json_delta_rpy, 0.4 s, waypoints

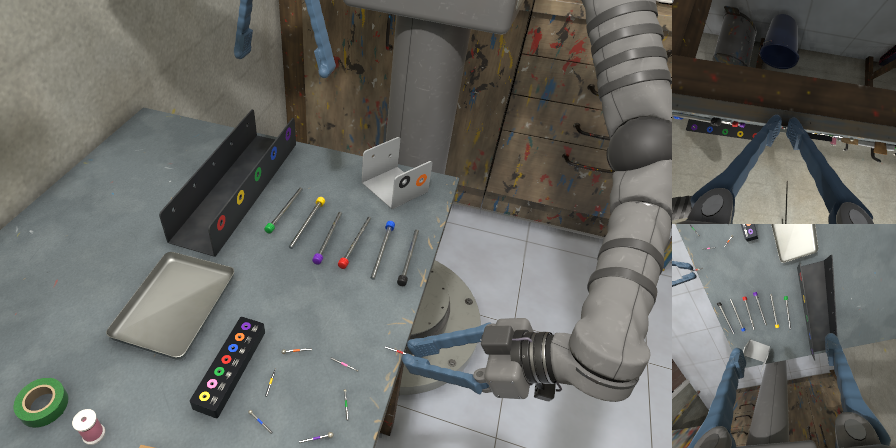R 400 -115 311, 0 0 -100, 2 -100 0, 124. L 599 191 4, 4 -87 -50, 100 5 0, 10. Camera 1042 263 686, -66 -30 -69, -42 91 0

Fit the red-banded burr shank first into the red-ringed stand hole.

{"right": {"position": {"x": 0.0, "y": -0.1, "z": -0.1}}, "left": {"position": {"x": -0.1, "y": -5.0, "z": -4.9}, "rotation": {"roll": 0.0, "pitch": 0.0, "yaw": 0.6}, "grip": 0.00}}
